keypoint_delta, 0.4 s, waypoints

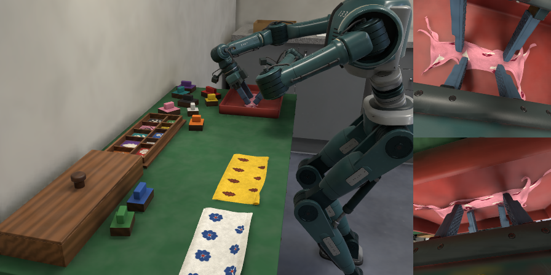R 167 468 1476, 54 83 -13, 23 0 97, 71. L 202 468 1469, -58 80 15, 24 0 97, 50. Base. Camera 490, 0 40 92, 100 0 0

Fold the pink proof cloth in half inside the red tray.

R500522503495501500496502499 L510515495515509504511509492 B500500500
